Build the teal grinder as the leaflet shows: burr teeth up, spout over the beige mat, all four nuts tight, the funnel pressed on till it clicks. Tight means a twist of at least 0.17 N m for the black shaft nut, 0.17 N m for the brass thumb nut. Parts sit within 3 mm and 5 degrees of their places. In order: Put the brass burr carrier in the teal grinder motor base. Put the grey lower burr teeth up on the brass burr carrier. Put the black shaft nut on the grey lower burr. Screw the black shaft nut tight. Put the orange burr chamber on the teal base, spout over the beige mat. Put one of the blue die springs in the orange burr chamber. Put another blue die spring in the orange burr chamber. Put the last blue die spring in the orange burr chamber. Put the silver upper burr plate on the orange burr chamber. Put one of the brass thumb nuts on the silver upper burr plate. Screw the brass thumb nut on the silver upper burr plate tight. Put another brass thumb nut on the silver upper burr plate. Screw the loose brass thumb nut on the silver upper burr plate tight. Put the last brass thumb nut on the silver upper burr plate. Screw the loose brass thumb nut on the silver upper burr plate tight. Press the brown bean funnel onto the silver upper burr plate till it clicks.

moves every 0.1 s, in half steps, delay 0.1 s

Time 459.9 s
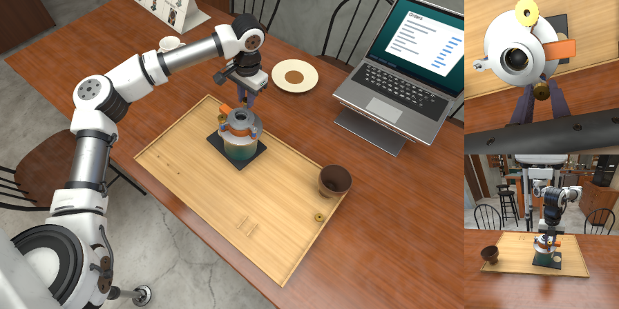C560 R506657385500600500427501568023e425613348

hold
R499500501501508501500
R497500503501518501500
R499500501500522500500
R499500501500520500500
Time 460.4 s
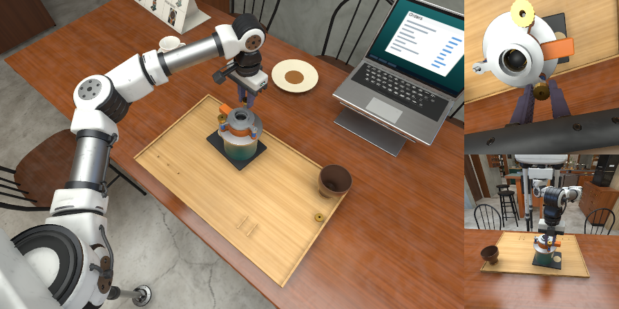C560 R506657385500600500432500574023e425613348

R497500500500514500500
hold
hold
R500500500500500500500
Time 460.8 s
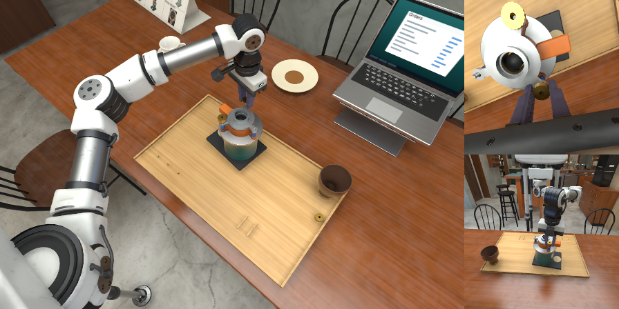C560 R506657385500600500438500578023e425614348

hold
hold
hold
R500500500500500500514
R500500500500500500509
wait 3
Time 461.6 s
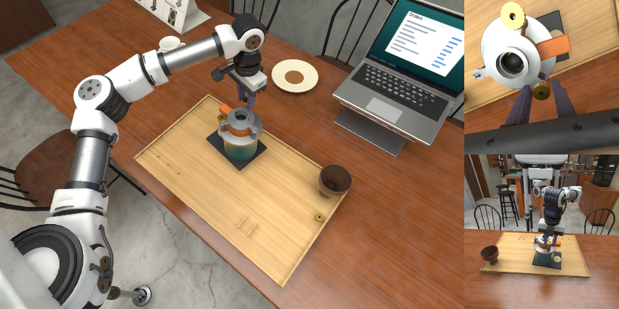C560 R506657385500600500437500578032e425614348

hold
R499482499500502500500
R500464494500500500500
R516456470497478503500
R535462441493454507500e528460492
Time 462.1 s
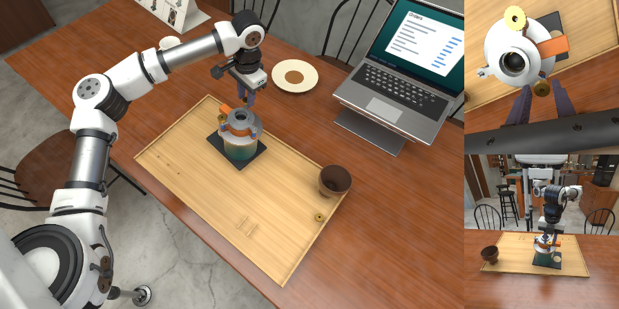C560 R506652384500600500437500577032e427610348

R550472417489438508500e537452489
R556482406489430508500
R556502403487428504500
R556520406486426503508
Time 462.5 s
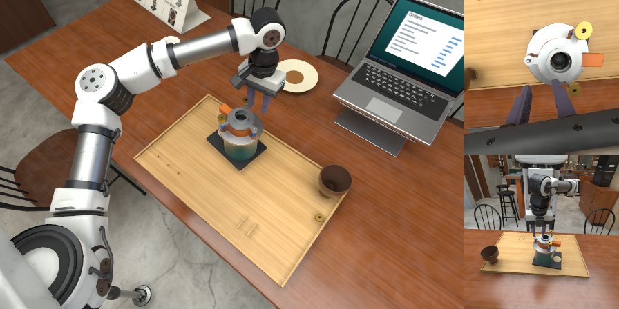C560 R517647366497600492409501542032e434604346

R556536409483422497500
R559546412485418493500
R557556416485420490500
R556560417485424490500
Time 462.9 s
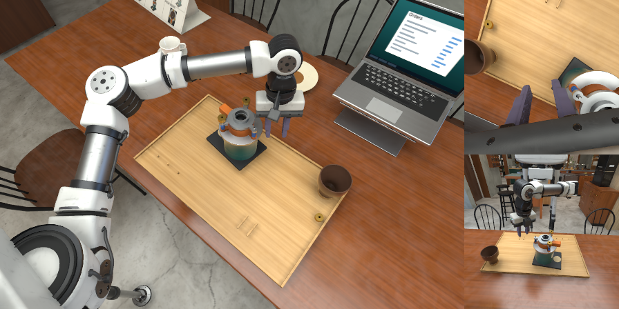C560 R529655348507598483401505486039e436608347

R555564419485426490500
R556562420486426491500
R556564423486426491500
R556562423486424489500e523500497
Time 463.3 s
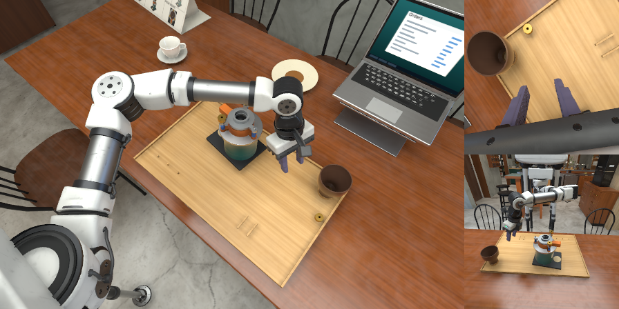C560 R541668331523595481422507437040e438611348

R553562426486420489500e527496496
R550560431486420489500e538494493
R544558440487430490500e541498493
R536552451490446493500e545502492
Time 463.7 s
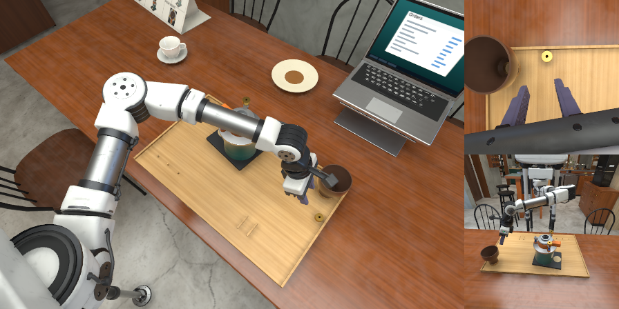C560 R552681316539592489468503405040e445610347

R526544466494466494500e534506495
R516536479499482496500
R506522492
hold
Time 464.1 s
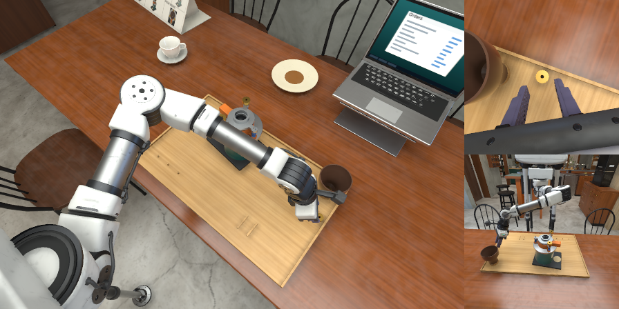C560 R557689309543590495489500401040e452612346

hold
hold
R506514500
R511530500
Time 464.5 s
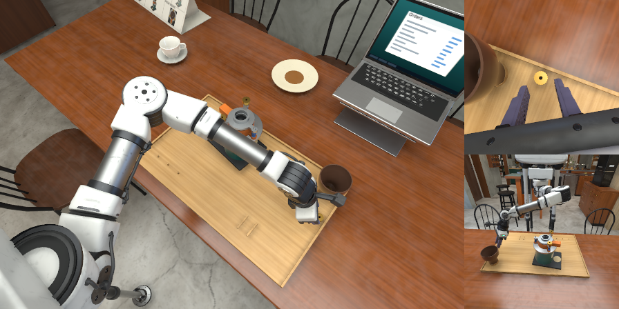C560 R557690309544590495489500401040e452613346

R514538500
R516532499
R510520499
hold
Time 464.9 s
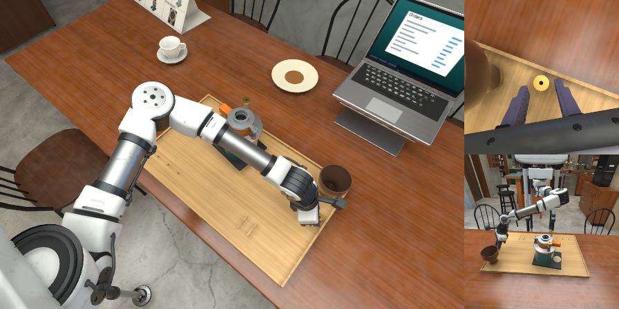C560 R560697309543590495489500401040e455617345

hold
R500498500500500500477
hold
hold
hold
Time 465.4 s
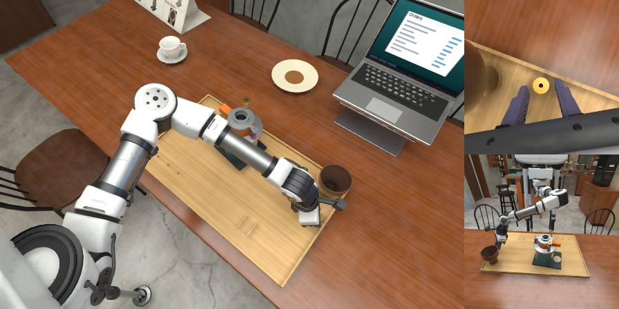C560 R560697309543590495489500401040e455617345

hold
hold
hold
hold
R500500500500500500493
R500500500500500500504
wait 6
R499482501
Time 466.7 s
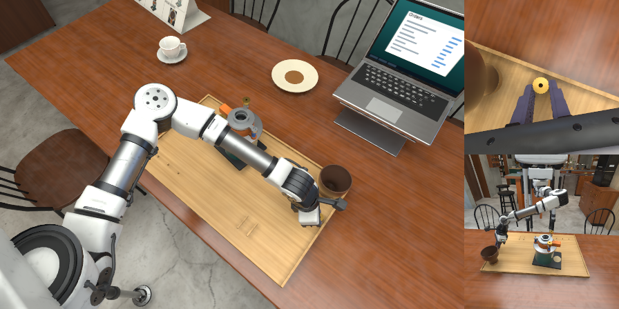C560 R560697309543590495489500401023e455617345

R496460504
R483438520
R467430535
R450430555
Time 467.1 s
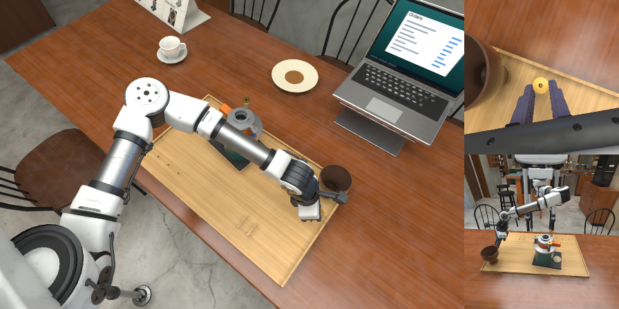C560 R556686313543590496489500401023e449611346

R438436566500502500500
R434440573
R433442574499502501500
R431442573499502501500
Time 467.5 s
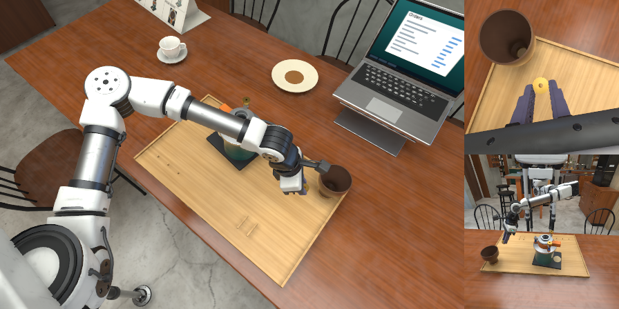C560 R543673327543590495488500401023e430605347

R433442574500502500500
R434442573500502500500
R434442573500502500500
R433442574
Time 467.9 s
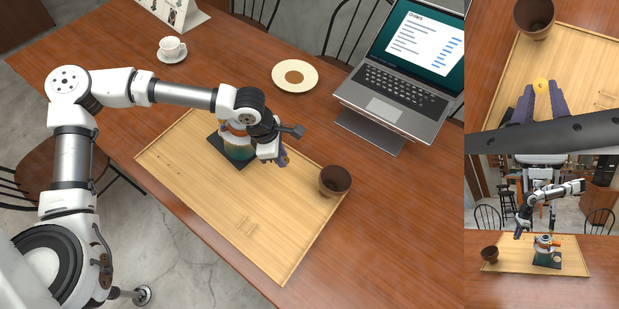C560 R528661342543590494487500401023e413604345

R433444574500502500500
R437450570
R443458562500502500500
R457476548
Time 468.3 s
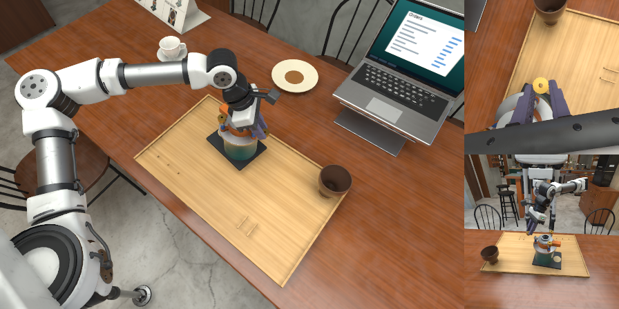C560 R515650357544590494486500401023e402604342

R470494532
R486504517
hold
hold
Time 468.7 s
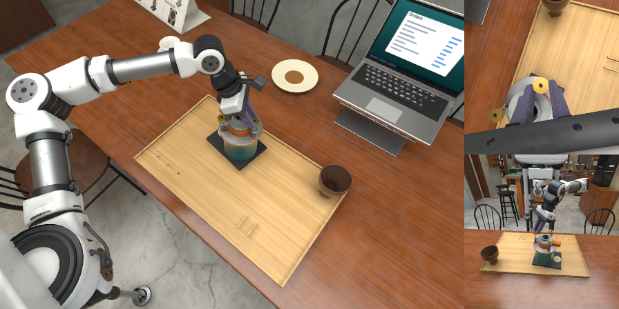C560 R511650361543590494485500401023e399605341

hold
hold
R501504501
R501508501
R501510501
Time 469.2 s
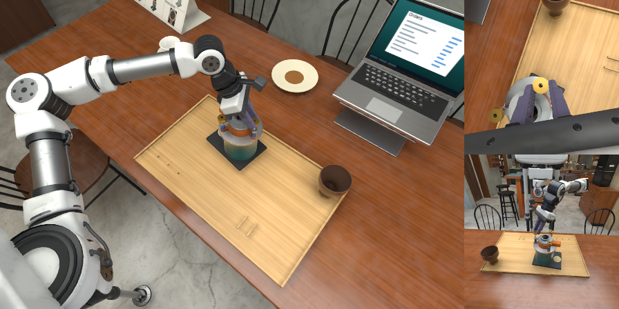C560 R511650361543590494486500401023e399605341

R500510500
R500510500
R500510500
R500510500
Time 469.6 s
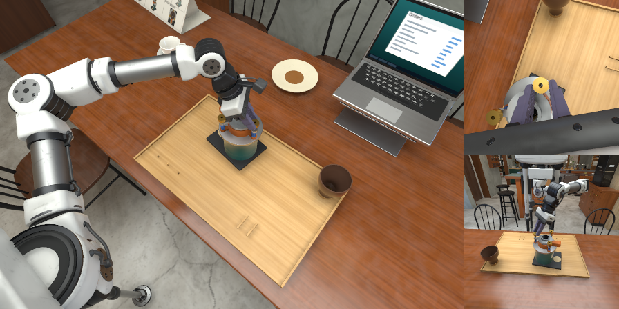C560 R511652361543590494486500401023e399606341

hold
R500504500
hold
hold
